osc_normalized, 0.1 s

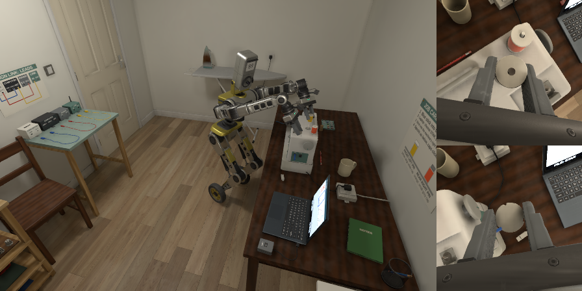R 656 -210 375, 56 13 -82, 23 -97 0, 32. L 618 -9 371, 55 -17 -82, -29 -96 1, 30. Base. Camera 1174 -1342 1090, -59 57 -57, 71 71 -3

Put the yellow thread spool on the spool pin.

[0.000, 0.000, 0.000, 0.000, 0.000, 0.000, 1.00, -0.005, -0.004, 0.000, 0.000, 0.000, 0.000, 1.00, 0.000, 0.000, 0.000]
